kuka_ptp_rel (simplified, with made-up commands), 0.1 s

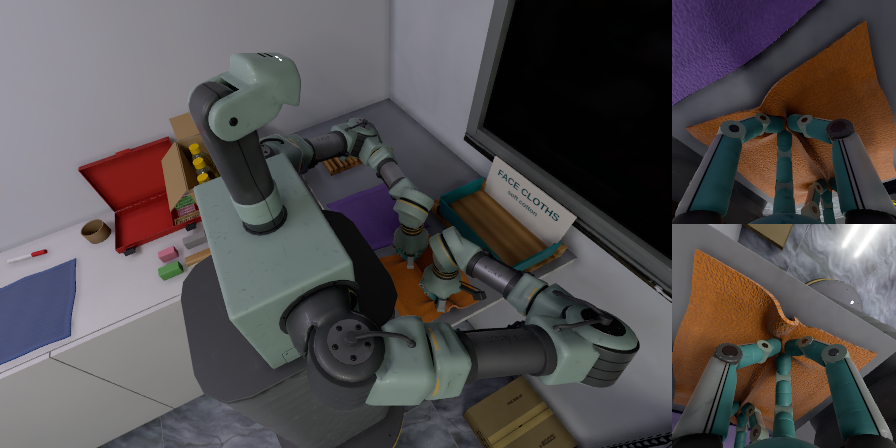R joints 77 24 -106 121 -140 94 76, 353 -67 14, 0 0 -100, -100 4 0, 5, tips 0 -12 144, 8 4 142, -9 4 142. L joints 68 27 -95 121 -149 106 59, 360 75 14, 1 0 -100, 100 -5 1, 5, tips 0 12 144, 8 -4 142, -9 -5 142. Torso joints 471. Base. Camera 20 -358 851, 19 61 -77, 90 -43 -12

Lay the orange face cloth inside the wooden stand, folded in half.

R: PTP_REL {A1 0.24, A2 0.08, A3 0.12, A4 0.33, A5 0.15, A6 0.20, A7 0.07}
R: GRIP(2.0)
L: PTP_REL {A1 0.10, A2 0.10, A3 0.22, A4 0.20, A5 0.38, A6 0.10, A7 -0.07}
L: GRIP(0.1)
L: SET_index({index_x -1.2, index_y 0.6, index_z -0.3})
L: SET_middle({middle_x 1.2, middle_y 0.2, middle_z -0.4})
